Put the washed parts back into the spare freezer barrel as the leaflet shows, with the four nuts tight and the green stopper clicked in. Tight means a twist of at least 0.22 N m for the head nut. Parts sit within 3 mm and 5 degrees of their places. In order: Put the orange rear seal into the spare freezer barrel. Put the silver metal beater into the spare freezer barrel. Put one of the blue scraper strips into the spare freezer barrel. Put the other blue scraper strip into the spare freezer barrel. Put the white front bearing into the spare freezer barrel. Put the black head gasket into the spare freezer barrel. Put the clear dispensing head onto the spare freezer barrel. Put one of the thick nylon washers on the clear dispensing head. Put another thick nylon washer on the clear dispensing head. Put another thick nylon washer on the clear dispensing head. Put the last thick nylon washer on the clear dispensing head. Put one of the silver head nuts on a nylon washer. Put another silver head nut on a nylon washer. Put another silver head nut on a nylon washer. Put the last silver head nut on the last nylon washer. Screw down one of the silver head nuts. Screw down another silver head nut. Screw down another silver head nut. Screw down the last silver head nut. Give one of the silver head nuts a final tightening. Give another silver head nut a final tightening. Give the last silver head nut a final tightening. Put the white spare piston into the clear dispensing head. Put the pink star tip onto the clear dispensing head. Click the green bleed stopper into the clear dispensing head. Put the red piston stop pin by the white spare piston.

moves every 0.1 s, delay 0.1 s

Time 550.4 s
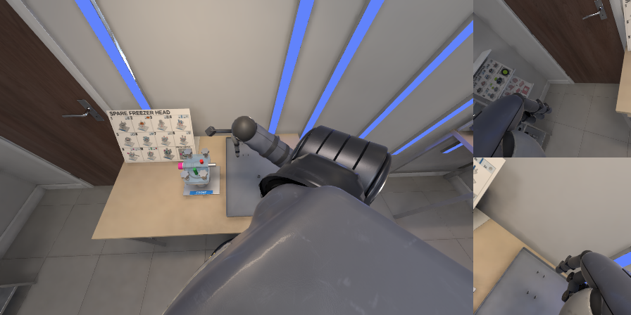C556 R500628358500600500495500600072t515488623i515605623m506544574r490540566l478539560e570615307 L359562210500600500575500434096t515512623i521394624m504394625r487393622l472396602e400571144 E452556

hold
hold
hold
hold
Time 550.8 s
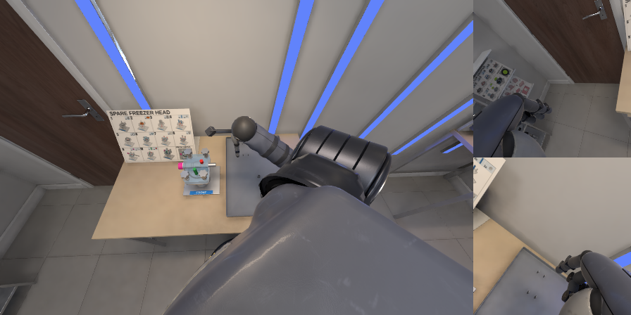C556 R500628358500600500495500600072t515488623i515605623m506544574r490540566l478539560e570615307 L359562210500600500575500434096t515512623i521394624m504394625r487393622l472396602e400571144 E452556

hold
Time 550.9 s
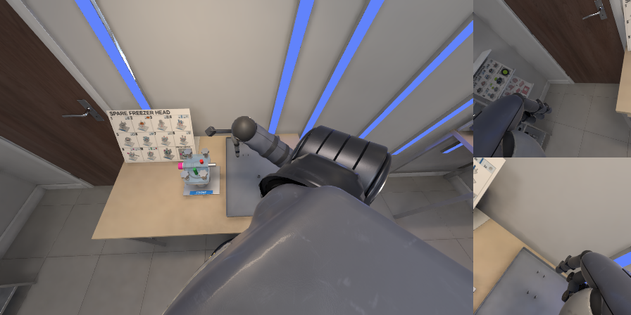C556 R500628358500600500495500600072t515488623i515605623m506544574r490540566l478539560e570615307 L359562210500600500575500434096t515512623i521394624m504394625r487393622l472396602e400571144 E452556

hold
hold
hold
hold
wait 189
done
